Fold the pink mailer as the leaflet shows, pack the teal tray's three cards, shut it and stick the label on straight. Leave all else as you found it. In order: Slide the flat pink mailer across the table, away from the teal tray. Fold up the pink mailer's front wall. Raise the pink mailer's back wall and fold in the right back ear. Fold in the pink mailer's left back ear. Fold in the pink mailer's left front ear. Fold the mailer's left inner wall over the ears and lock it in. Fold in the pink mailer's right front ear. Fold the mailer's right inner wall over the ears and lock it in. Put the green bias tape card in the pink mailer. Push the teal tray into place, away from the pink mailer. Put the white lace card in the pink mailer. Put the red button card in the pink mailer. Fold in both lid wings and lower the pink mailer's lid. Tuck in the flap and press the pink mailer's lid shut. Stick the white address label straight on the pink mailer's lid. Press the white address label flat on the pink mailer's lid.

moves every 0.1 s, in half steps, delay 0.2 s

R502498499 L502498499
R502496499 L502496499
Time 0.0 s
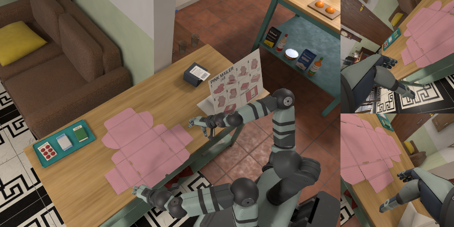C556 R546786415500600500418500558081t513490603i518589604m503590605r489590602e628713413 L483773327500600501582501443081t513510603i518411604m503411605r489410602e566703309

R501488497e497490499 L502488499e498490501
R501478497e496478501 L501478497e496478501
R501468497e497468502 L501468497e496468501
R503460498e498462501 L502460496e497462502
R502450499e500456500 L502450499e500458500
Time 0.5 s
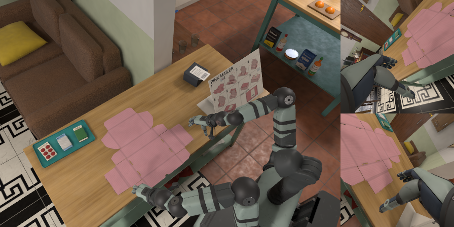C556 R546783415500600500418500558081t513490603i518589604m503590605r489590602e628711413 L483770327499600501582501443081t513510603i518411604m503411605r489410602e566700309

R502444499e501454497 L502446499e501456497
R502450499e499456498 L502452499e499458498
R501456497e497460499 L502458499e498460501
R501458497e496460501 L502458499e497460502
R502456499e498458501 L502456499e498458501
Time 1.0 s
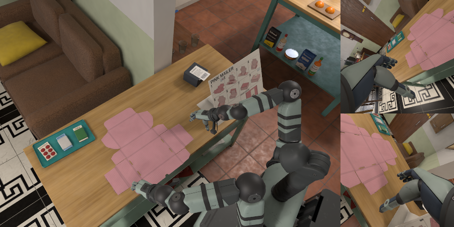C556 R546770415500600500418500558081t513490603i518589604m503590605r489590602e629699413 L484758326500600501582501443081t513510603i518411604m503411605r489410602e567689309

R502456499e498458501 L501454497e497458499
R502458499e498460501 L503458498e496460501
R501460497e496460501 L502460499e497460502
R501458497e496460501 L502458499e497460502
R502460499e497460502 L501460497e496460501
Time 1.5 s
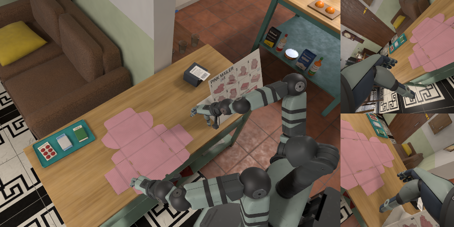C556 R546759415500600500418500558081t513490603i518589604m503590605r489590602e629688413 L484746327500600501582501443081t513510603i518411604m503411605r489410602e567678309

R502458499e498460501 L501458497e496460501
R503456498e498460501 L502458499e497460499
R502458496e497460499 L502460499e497460502
R502458499e497458499 L503458498e497460502
R502458499e496460501 L502458496e497460502
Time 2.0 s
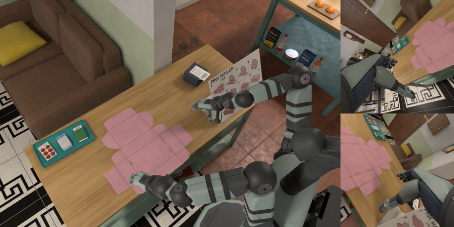C556 R546748415500600500418501558081t513490603i518589604m503590605r489590602e629677413 L483735327500600501582501443081t513510603i518411604m503411605r489410602e567667309

R502458499e497460502 L501458497e496458501
R501456497e497458502 L502456499e496458501
R501456497e497458499 L502456499e496458501
R503460498e496460501 L502460499e497460502
R503466498e495462503 L501468497e493462504
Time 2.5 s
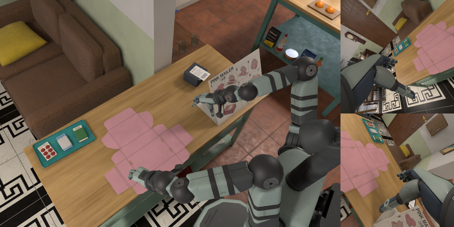C556 R546736415500600500418501558081t513490603i518589604m503590605r489590602e629666413 L483724327500600501582501443081t513510603i518411604m503411605r489410602e567656309

R502476499e493470504 L503476498e493468504
R502488499 L503488498
L502496499
hold
R501496497
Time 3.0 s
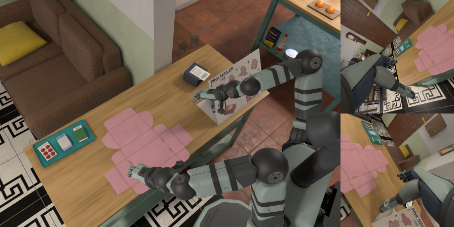C556 R546731415500600500418501558081t513490603i518589604m503590605r489590602e628657413 L484718327500600501582501443081t513510603i518411604m503411605r489410602e566647310

hold
hold
Le497496492
Le497490478
Le496488469
hold
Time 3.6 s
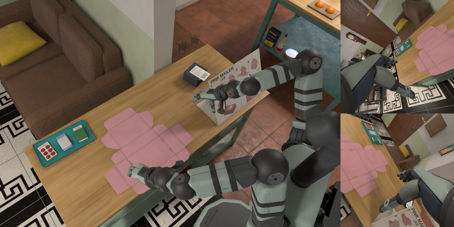C556 R546730415500600500418501558081t513490603i518589604m503590605r489590602e629657413 L483718327500600501582501443081t513510603i518411604m503411605r489410602e566647309

hold
hold
L502498499
B501504497
B505513489
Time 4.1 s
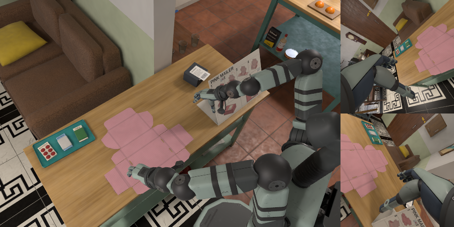C556 R546730415500600500418501558081t513490603i518589604m503590605r489590602e629657413 L483718327500600501582501443081t513510603i518411604m503411605r489410602e566645305

B510525477
B516538467
B520548458
B523554453
B525558449
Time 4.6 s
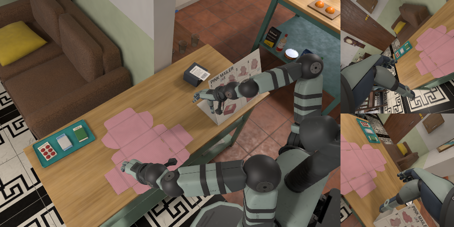C556 R544730414500600500423500564081t513490603i518589604m503590605r489590602e625657407 L475717330499600501578501437081t513510603i518411604m503411605r489410602e557645302

B526559448
B525556449
B521549455
B518542463
B513532472
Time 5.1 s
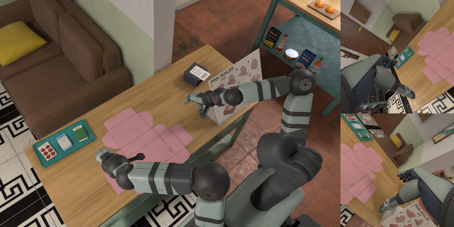C556 R534730410501600500436501577081t513490603i518589604m503590605r489590602e615658389 L450718341500600501565501424081t513510603i518411604m503411605r489410602e528645299

B508520482
B503508492
hold
hold
hold
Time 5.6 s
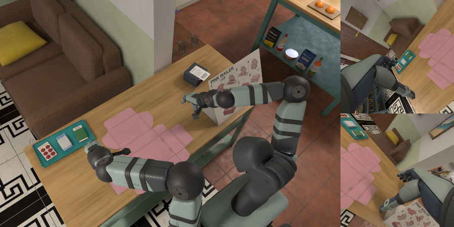C556 R530730410501600500442501581081t513490603i518589604m503590605r489590602e609658381 L442718347500600501559501419081t513510603i518411604m503411605r489410602e514645299

hold
hold
hold
hold
hold
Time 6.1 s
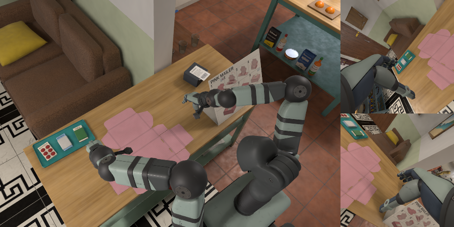C556 R531730410501600500442501581081t513490603i518589604m503590605r489590602e608657381 L443718347500600501559501419081t513510603i518411604m503411605r489410602e514645299

hold
hold
E499504
E496512
E494516
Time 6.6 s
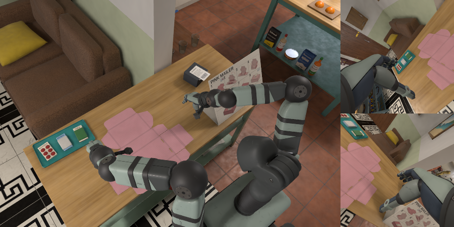C556 R531730410500600500442500581081t513490603i518589604m503590605r489590602e608657381 L443718347500600501559501419081t513510603i518411604m503411605r489410602e514645299

hold
hold
hold
hold
hold
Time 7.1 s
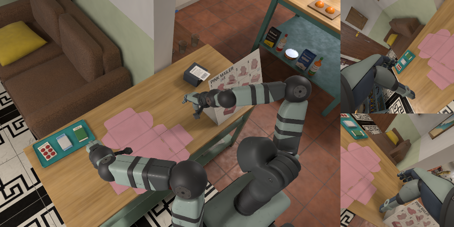C556 R531730410500600500442501581081t513490603i518589604m503590605r489590602e608657381 L443718347500600501559501419081t513510603i518411604m503411605r489410602e514645299

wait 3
L502504501500502500500
L503516507497504500500
L502530514494508498500e474506508
L505546521492514497500e463506507
L507560527491518496500e453510513
L513572534490522497500e447516518
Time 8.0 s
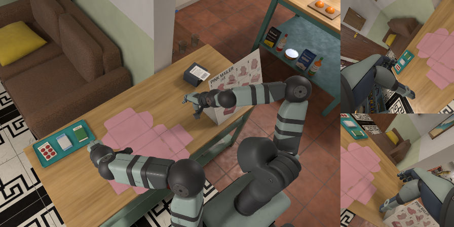C556 R531730410500600500442500581081t513490603i518589604m503590605r489590602e608657381 L443721349500600499556499417081t513510603i518411604m503411605r489410602e512646300

L521582540490524497500e440522518
L528590543491528496500e433528521
L536594546492530494500e425536522
L542594548495530494500e420544521
L546592548496532495500e418552517
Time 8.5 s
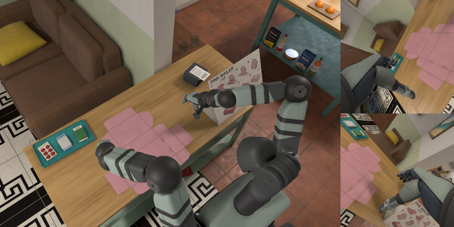C556 R531730410500600500442501581081t513490603i518589604m503590605r489590602e608657381 L447741359502599489537489408081t513510603i518411604m503411605r489410602e498651304

L549588548499530494500e415560515
L550580546504528495500e416566511
L548570542506524495500e418572505
L542558538508520496500e422578498
L531548535508516496500e427582492
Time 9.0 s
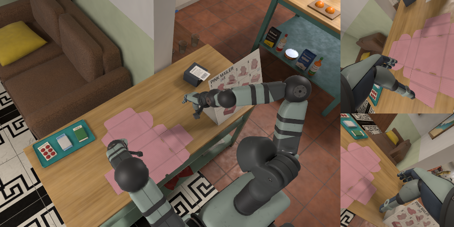C556 R531730410500600500442500581081t513490603i518589604m503590605r489590602e608657381 L459766372504599485510485402081t513510603i518411604m503411605r489410602e476664308

L516538529510512497500e432586488
L500530520508508499500e438586480
L484526508e444586472
L470522498504500501500e452582468
L458518487503496502500e460574463
